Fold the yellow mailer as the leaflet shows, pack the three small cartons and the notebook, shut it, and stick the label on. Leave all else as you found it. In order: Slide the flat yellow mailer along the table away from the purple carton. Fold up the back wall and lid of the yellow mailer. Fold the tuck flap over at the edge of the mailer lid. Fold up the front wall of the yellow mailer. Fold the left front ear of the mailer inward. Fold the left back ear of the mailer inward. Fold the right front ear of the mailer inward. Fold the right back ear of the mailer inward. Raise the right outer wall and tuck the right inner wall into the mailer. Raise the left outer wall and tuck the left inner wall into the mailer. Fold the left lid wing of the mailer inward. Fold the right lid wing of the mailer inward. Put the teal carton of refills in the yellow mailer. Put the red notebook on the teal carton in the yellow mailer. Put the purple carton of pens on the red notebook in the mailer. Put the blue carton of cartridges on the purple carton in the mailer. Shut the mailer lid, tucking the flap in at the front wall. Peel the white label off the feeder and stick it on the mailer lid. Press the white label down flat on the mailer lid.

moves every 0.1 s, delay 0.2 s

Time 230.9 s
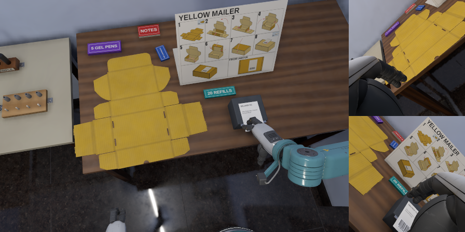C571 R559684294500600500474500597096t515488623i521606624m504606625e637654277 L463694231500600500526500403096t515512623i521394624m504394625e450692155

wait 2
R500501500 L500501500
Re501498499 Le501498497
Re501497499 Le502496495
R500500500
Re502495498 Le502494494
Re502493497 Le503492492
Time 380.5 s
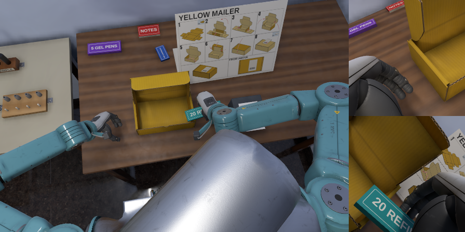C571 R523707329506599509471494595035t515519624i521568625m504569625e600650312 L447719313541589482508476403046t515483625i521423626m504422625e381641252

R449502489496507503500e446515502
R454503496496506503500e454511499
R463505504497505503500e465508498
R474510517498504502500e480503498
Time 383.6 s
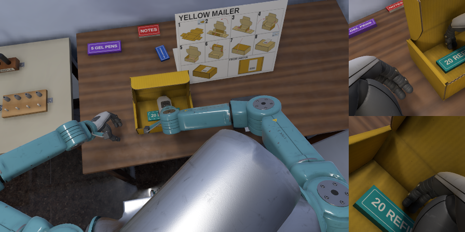C571 R489736338500600500485500599055t515513624i521582625m504583625e563667310 L447719313541589482508477403046t515483625i521423626m504422625e381641252

R500494500t501512499i500493500m500494500
R500482500t500510499i500493500m500494500
R500470500t499493501i500503500m500499500
R500461498
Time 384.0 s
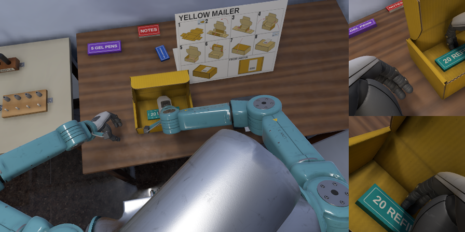C571 R489734338500600500485500599039t516523624i521575625m504578625e563666310 L447719314541589481508476403046t515483625i521423626m504422625e381641252

R501460494e505483510
R502465488e504485509
R503473478e503492505
R505481468e502499501
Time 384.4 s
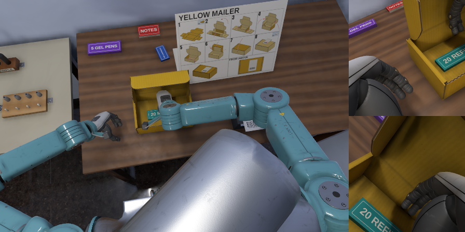C571 R489719336500600501485499599048t515516625i521579625m504578625e566661313 L447719314541589482508477403046t515483625i521423626m504422625e381640252

R506486466e500502499
R505490471e499503498
R503493481e498502499
R501497491
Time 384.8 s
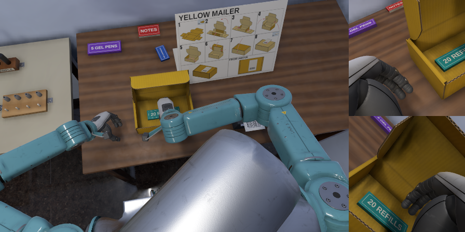C571 R491711324500600501485499599049t515515625i521579625m504578625e567659314 L447719313541589482507476403046t515483625i521423626m504422625e381641252

hold
hold
R505493494499499503500 L488497508503497500500
R509485489498497506500 L474494517507492500500
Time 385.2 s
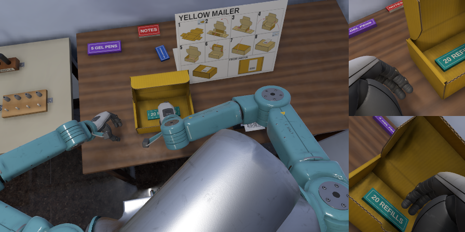C571 R491710320500600500485500599049t515515625i521579625m504578625e566660314 L447719313541589481508476403046t515483625i521423626m504422625e381641252

R511480490498496507500 L463491523510488500500
R510479494498496506500 L457488526510486501500
R508481499498496505500 L454487527509484502500
R508484504498496504500 L453485527509483502500
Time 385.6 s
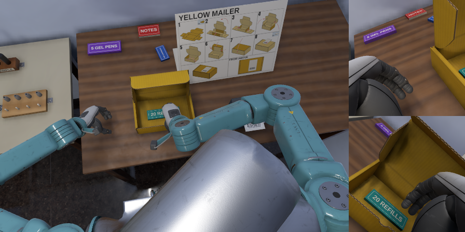C571 R494704317492600498481500598049t515515625i521579625m504578625e572659315 L436716321542590496519486403046t515483625i521423626m504422625e379640248

R509488508497496504500 L453484526508483502500
R512492510496497504500e526489500 L453484525507482503500
R515497509495497504500 L453484524507482503500
R516500508495497504500 L453483524508483503500
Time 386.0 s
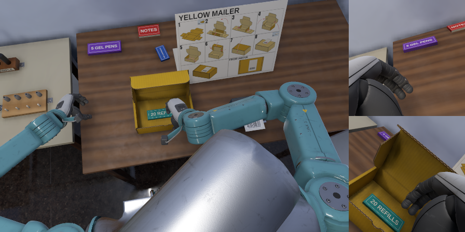C571 R498698318486599494475502597049t515515625i521579625m504578625e580656315 L416709334539591516542498409046t515483625i521423626m504422625e378638243

R511501504 L452484523509484503500
L452486522510484504500e500499502
R500500500499500501500 L452488522511485503500
L453488522512487503500
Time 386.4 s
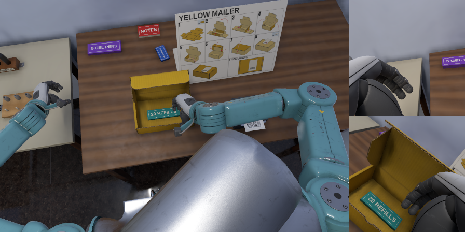C571 R503697321482598488472506596049t515515625i521579625m504578625e591654314 L396703344529589535563510423046t515483625i521423626m504422625e378638243

R500500500500500500500 L460490518510489502500
L470493514508492502500
L484496508505495501500
L494499503
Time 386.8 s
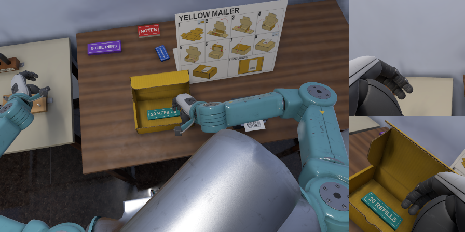C571 R503697321481598488472507596049t515515625i521579625m504578625e592654313 L378698354519583552575523438046t515483625i521423626m504422625e378639245

hold
hold
hold
B500502494
B500505484
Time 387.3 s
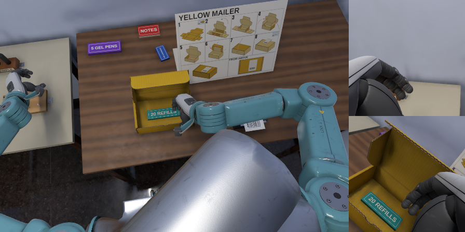C571 R503697321482598488472507596049t515515625i521579625m504578625e591654314 L375697355516582555576525441046t515483625i521423626m504422625e379640246

B499508472
B499511461
B499514451
B499516443
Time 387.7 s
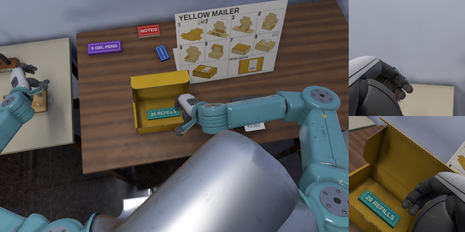C571 R505697320481598489477507597049t515515625i521579625m504578625e594654309 L379697361519582554574525437046t515483625i521423626m504422625e378640251

B499518436
B499520430
B499521425
B500522423
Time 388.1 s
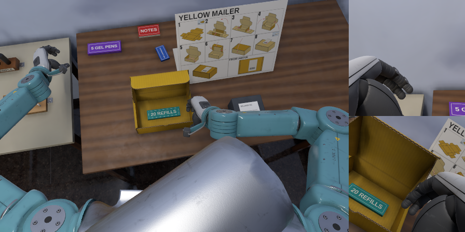C571 R515697319479598492493507600049t515515625i521579625m504578625e600654293 L397697380528582550562525426046t515483625i521423626m504422625e378640272

B500522422
B499522423
B499521427
B499519431
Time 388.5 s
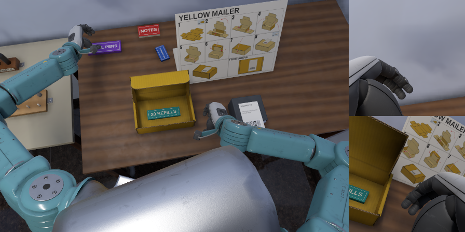C571 R529697314478598498519507598049t515515625i521579625m504578625e604654263 L431697403540582541540525412046t515483625i521423626m504422625e386640307

B499517437
B499515445
B500513454
B500511464
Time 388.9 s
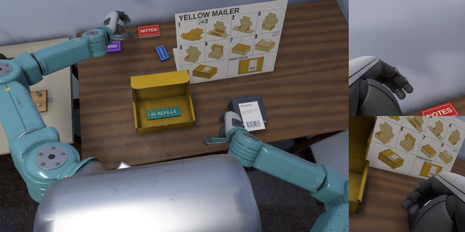C571 R537697307478598502537507593049t515515625i521579625m504578625e603654247 L458697414547582533524525406046t515483625i521423626m504422625e394640325

B499508475
B499504486
hold
hold
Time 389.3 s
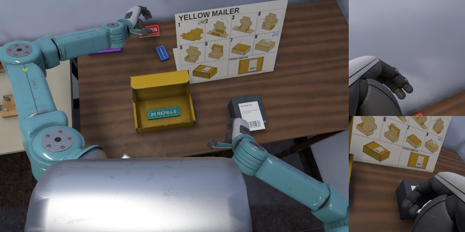C571 R542697303478598504547507588049t515515625i521579625m504578625e600654236 L475697418550582528513525404046t515483625i521423626m504422625e401640337

hold
hold
hold
hold
